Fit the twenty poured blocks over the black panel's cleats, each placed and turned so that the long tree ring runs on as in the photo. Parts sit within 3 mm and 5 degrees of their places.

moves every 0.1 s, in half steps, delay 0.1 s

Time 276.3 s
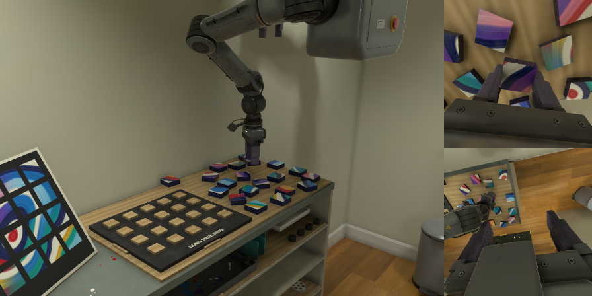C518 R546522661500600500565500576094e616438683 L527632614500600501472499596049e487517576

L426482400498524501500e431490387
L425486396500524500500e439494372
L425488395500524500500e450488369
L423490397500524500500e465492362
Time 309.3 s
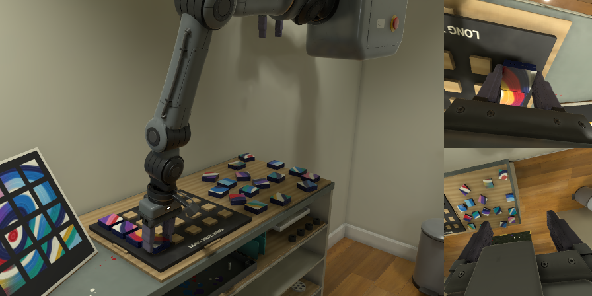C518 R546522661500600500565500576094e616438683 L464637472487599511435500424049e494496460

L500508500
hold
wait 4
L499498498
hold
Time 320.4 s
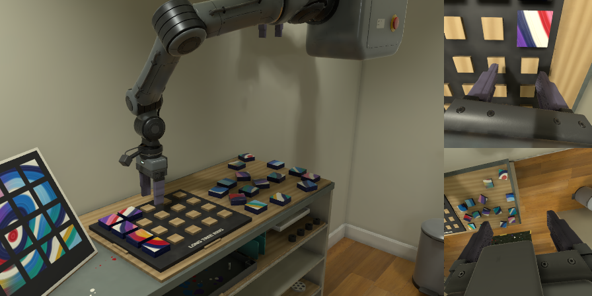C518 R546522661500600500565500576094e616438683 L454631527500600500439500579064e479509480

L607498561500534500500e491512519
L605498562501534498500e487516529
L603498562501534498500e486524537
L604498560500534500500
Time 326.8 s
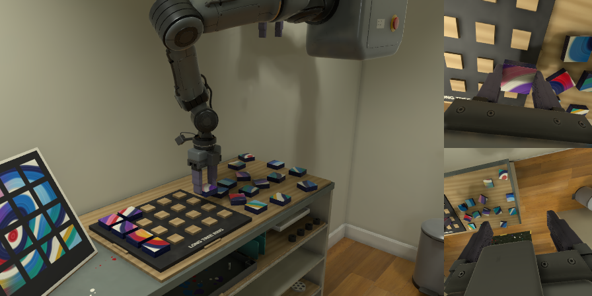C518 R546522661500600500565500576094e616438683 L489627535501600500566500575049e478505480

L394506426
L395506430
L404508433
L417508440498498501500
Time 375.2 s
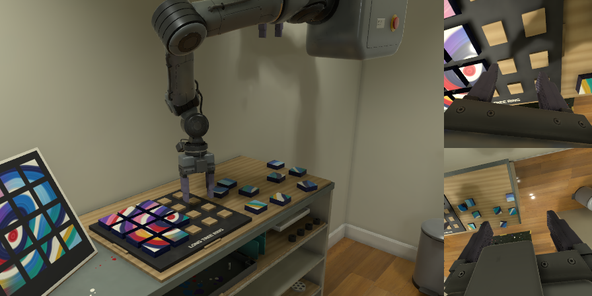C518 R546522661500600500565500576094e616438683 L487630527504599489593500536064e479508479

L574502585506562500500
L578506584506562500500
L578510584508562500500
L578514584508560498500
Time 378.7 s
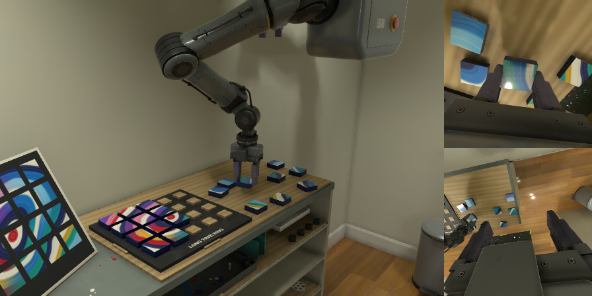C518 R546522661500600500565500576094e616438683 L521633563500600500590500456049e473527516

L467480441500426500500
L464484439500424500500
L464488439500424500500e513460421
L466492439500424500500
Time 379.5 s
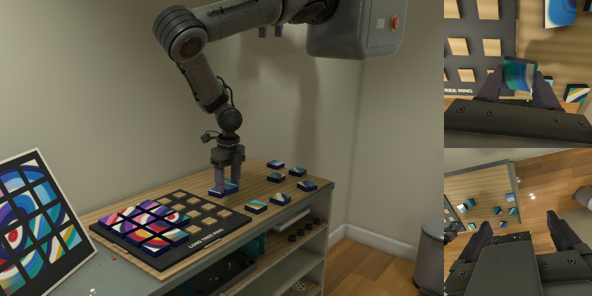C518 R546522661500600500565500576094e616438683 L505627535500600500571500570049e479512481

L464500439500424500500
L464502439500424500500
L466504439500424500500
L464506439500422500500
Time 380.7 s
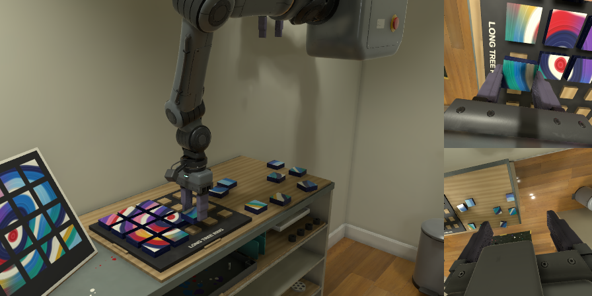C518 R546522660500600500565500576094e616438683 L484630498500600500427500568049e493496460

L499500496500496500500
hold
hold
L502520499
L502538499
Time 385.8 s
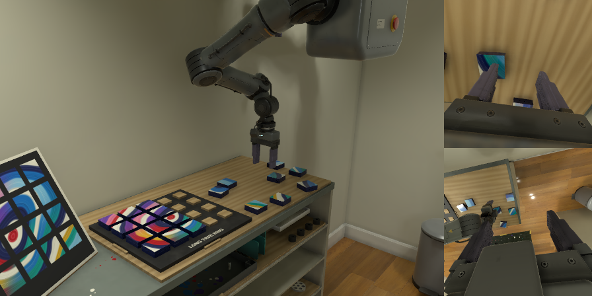C518 R546522661500600500565500576094e616438683 L541633608500600500425500567064e489539561

L549508592
L538506575
L527504553
L514502529
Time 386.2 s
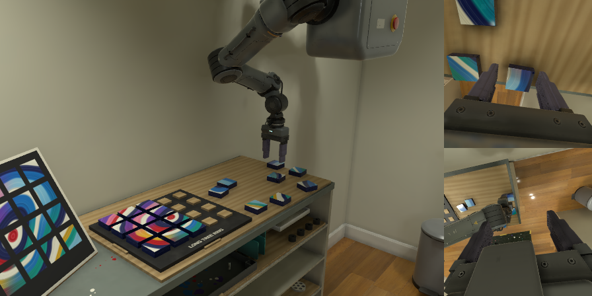C518 R546522661500600500565500576094e616438683 L551635628500600500426500567064e504540578

L505502511
hold
hold
hold
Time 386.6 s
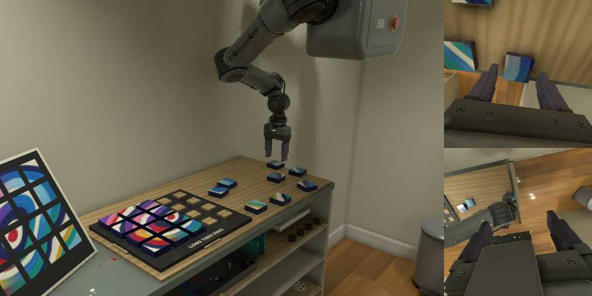C518 R546522661500600500565500576094e616438683 L553635632500600500425500567064e508540581

L500518500
L500534500
L500532500
L498522501
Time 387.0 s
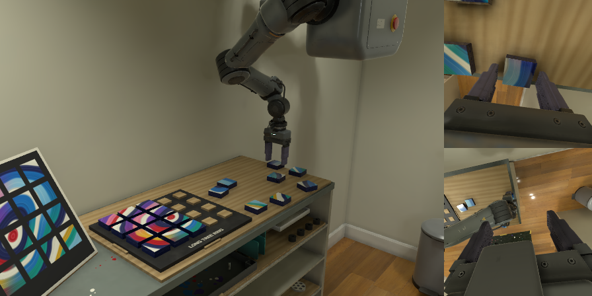C518 R546522661500600500565500576094e616438683 L554640632500600500426500567064e509541580

L500512500
hold
hold
L498500501500500500476
hold
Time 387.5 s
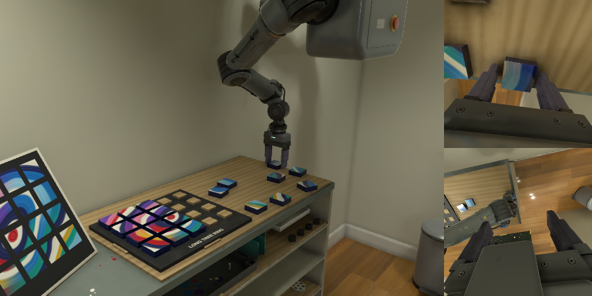C518 R546522661500600500565500576094e616438683 L554642632500600500426500567064e510542580

L500502500
hold
hold
hold
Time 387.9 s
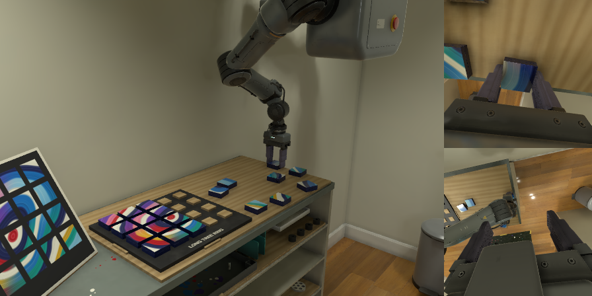C518 R546522661500600500565500576094e616438683 L553642632500600500426500567049e510542580

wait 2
L500476500
L497454497
L484458486
L469472469
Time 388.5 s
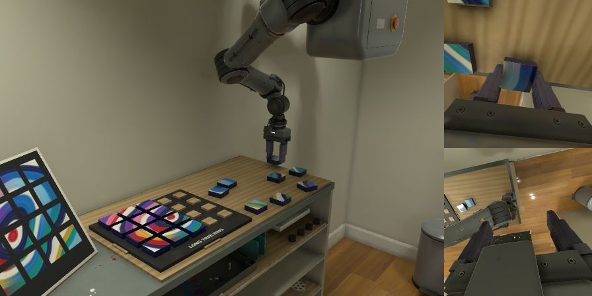C518 R546522661500600500565500576094e616438683 L553636631500600500426500567049e508541580

L449478450e439484461
L432476436
L418476421
L411480413
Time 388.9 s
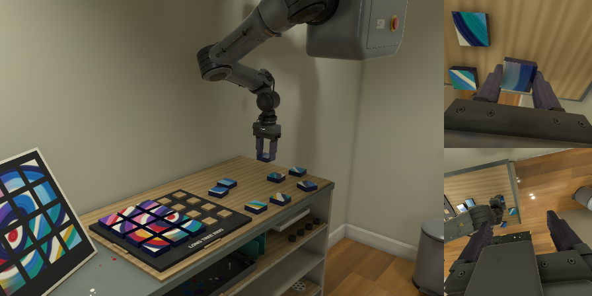C518 R546522661500600500565500576094e616439683 L540630619500600500426500567049e495537571

L409484411
L409490413500498500500
L407494414e445466395
L407494412e455460392
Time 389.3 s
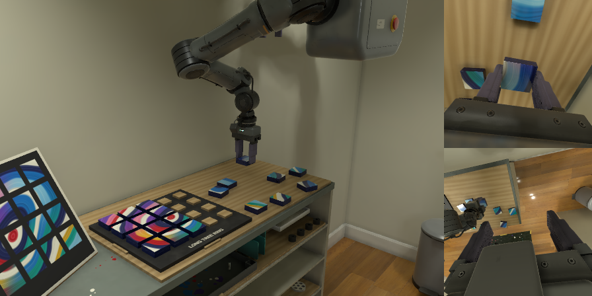C518 R546522661500600500565500576094e616439683 L522627602500600500425500566049e479533548

L406496410e467462389
L408500410
L409502411
L407504414500498500500
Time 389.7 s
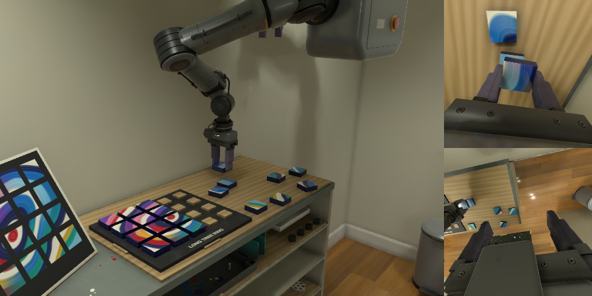C518 R546522661500600500565500576094e616438683 L502627582500600500425500566049e471524524

L407506414
L409506411e507462415
L406508410e510464426
L407508414
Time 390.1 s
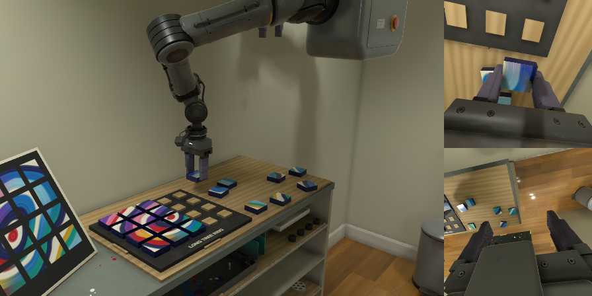C518 R546522661500600500565500576094e616438683 L479628560500600500425500566049e471516502

L417508419
L426508429
L446506447
L466504466
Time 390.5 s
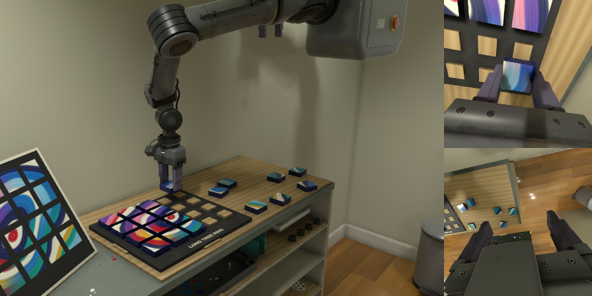C518 R546522660500600500565500576094e616438683 L461630544500600500424500566049e474511490

L483502484
hold
hold
hold
L500500500
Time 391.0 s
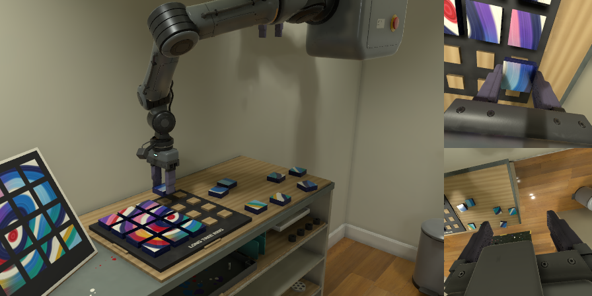C518 R546522661500600500565500576094e616438683 L458630541500600500424500566049e475510488

L500504500
L500520500
L500536500
L500536500
L500526500
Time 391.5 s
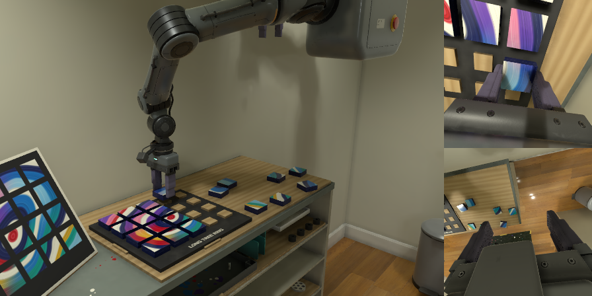C518 R546522661500600500565500576094e616438683 L458634541500600500424500566049e475513490

L500518500
L500514500
hold
hold
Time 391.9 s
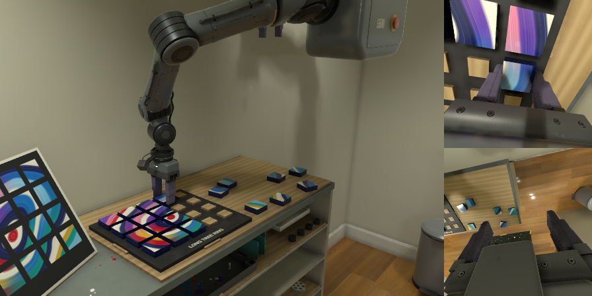C518 R546522661500600500565500576094e616438683 L458639541500600500424500565049e474515492

L500502500500500500510
L500502500500500500509
hold
hold
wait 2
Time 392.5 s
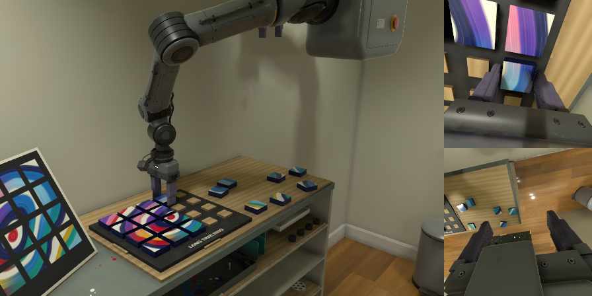C518 R546522661500600500565500576094e616438683 L458639541500600500424500565058e474515492

L500496500
L500488500
L500478500
L500468500e499478488
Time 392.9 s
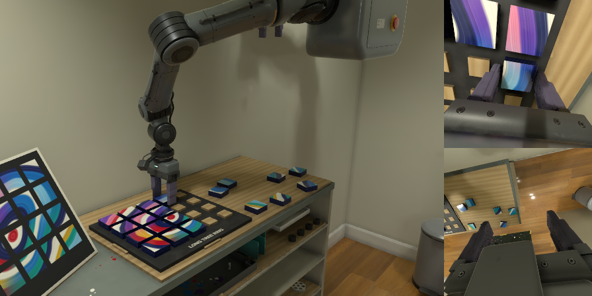C518 R546522661500600500565500576094e616438683 L458638541500600500424500565058e475515491

L502464501500502500506
L513474509500512500500
L530490517500528500500
L549496528500546500500
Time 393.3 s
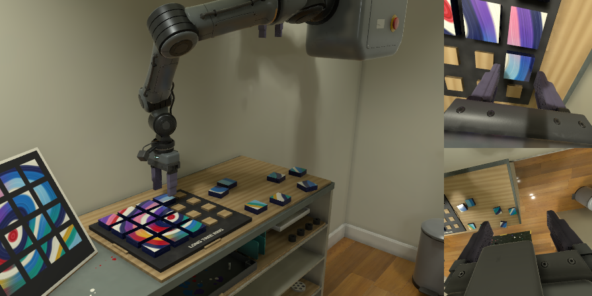C518 R546522660500600500565500576094e616438683 L459631541500600501427500568058e474511489

L565496538500562500500
L577498545500574500500
L584500549500582500500e487510541
L587506550500584500500
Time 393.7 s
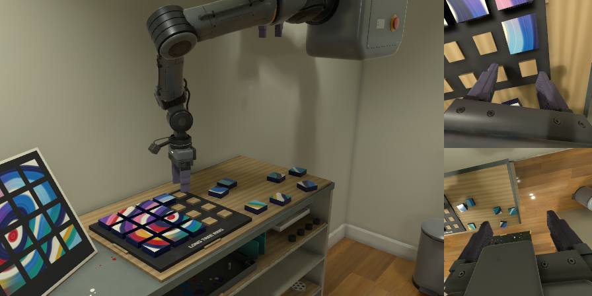C518 R546522661500600500565500576094e616438683 L472631549500600500464500593064e473512492

L583512549500582500500
L581516544500576500500
L572516540500568500500
L552514529500550500500
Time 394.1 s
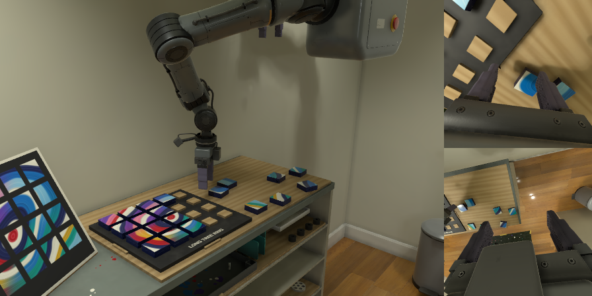C518 R546522661500600500565500576094e616438683 L491633560500600500526500597064e471517504

L533508520500532500500
L515504508500516500500
hold
L500500500
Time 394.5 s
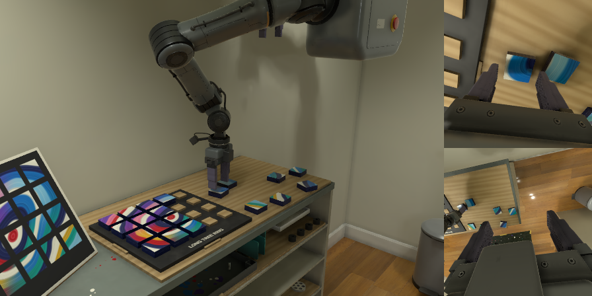C518 R546522661500600500565500576094e616438683 L499635565500600500552500586064e470520511

Le498494507
hold
hold
L500518500
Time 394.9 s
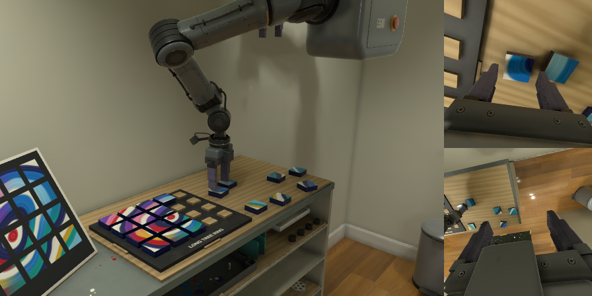C518 R546522661500600500565500576094e616438683 L499635565500600500552500586064e470519512

L500534500
L500534500
L500524500
L500512500
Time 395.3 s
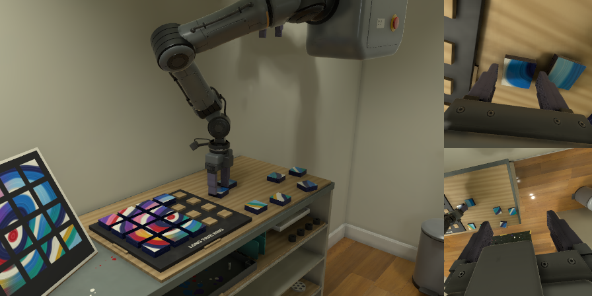C518 R546522661500600500565500576094e616438683 L499640565500600500552500586064e471522514

hold
hold
L498500501500500500476
hold
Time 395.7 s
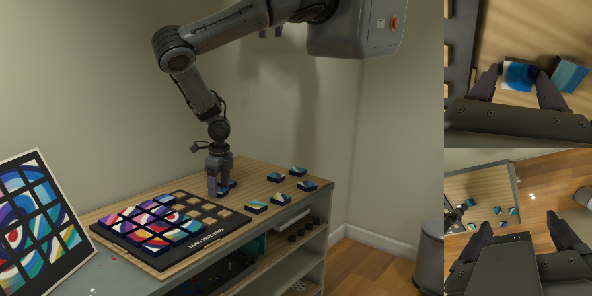C518 R546522661500600500565500576094e616438683 L499642565500600500552500586064e471523514

hold
hold
hold
hold
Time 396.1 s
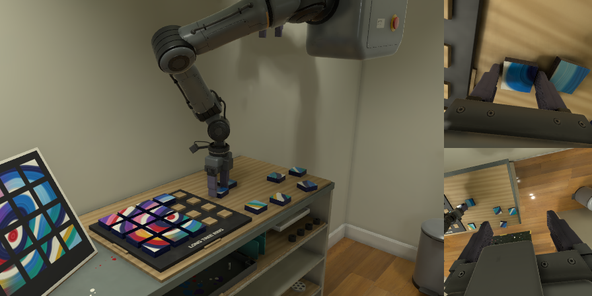C518 R546522661500600500565500576094e616438683 L499642565500600500552500586060e471523514

hold
hold
L500476500
L500454500500498500500
L495458495500488500500
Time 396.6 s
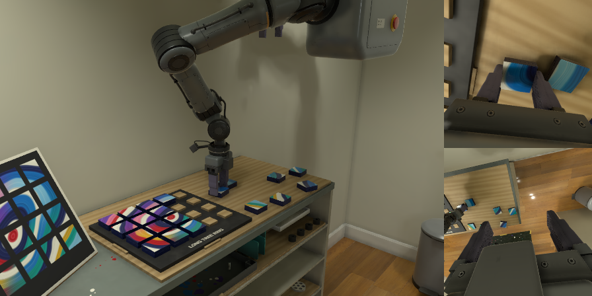C518 R546522661500600500565500576094e616438683 L499642565500600500552500586049e471522513

L492474488499472498500
L486478481500454500500
L478478475498440501500
L475480470500428500500
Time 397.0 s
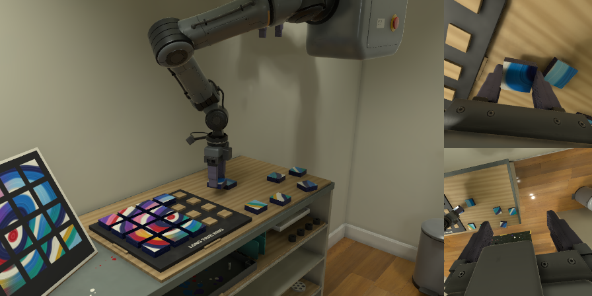C518 R546522661500600500565500576094e616438683 L497633562500600500533500595049e471518507

L472482468500420500500e506482455
L471486464500418500500e507482459
L472490468500418500500e509486460
L474494466500416500500e512488461
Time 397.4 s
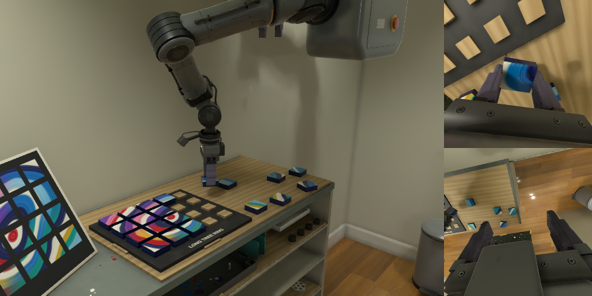C518 R546522661500600500565500576094e616438683 L491629555500600500474500597049e472515498

L472496466500418500500
L472498466500418500500
L472500466500418500500
L472502466500418500500
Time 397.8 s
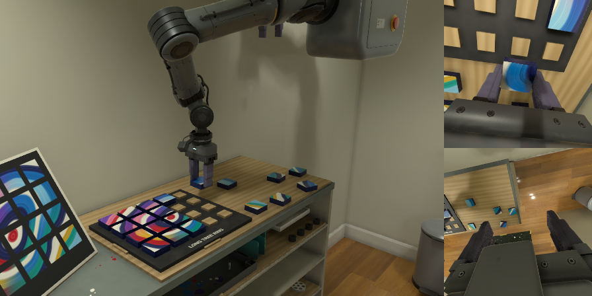C518 R546522661500600500565500576094e616438683 L485628548500600500422500562049e475512489

L472502466500418500500
L472502466500418500500
L472504466500416500500
L472506466500416500500
